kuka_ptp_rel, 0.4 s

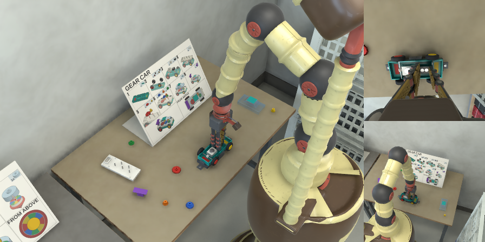R joints 5 11 45 112 0 13 -4, 411 -30 50, -1 0 -100, -2 -100 0, 25. Torso joints 279. Base. Camera -193 903 1446, 43 -50 -75, -76 -64 -1

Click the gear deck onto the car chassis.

PTP_REL {A1 0.00, A2 -0.04, A3 0.01, A4 0.05, A5 0.03, A6 -0.04, A7 -0.04}
GRIP(39.7)
